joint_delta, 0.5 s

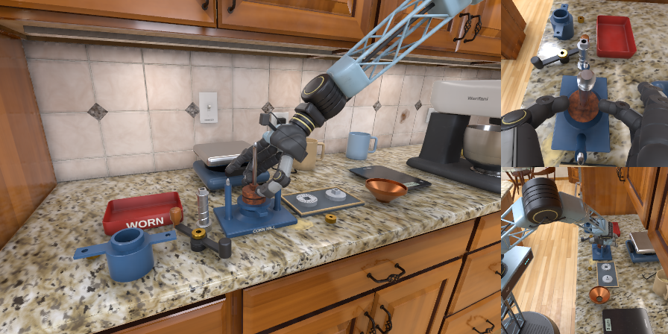R joints 10 47 49 111 16 26 -2, 566 457 1001, -16 64 -75, 97 23 -1, 46, tips 0 -37 161, 30 101 174, 0 33 161, -30 97 175. Torso joints 544. Camera 24 553 1234, 94 -15 -31, -16 -99 2

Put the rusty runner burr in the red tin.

R513458518495509536521485t500519490i500495502m500472486r500497501 T501
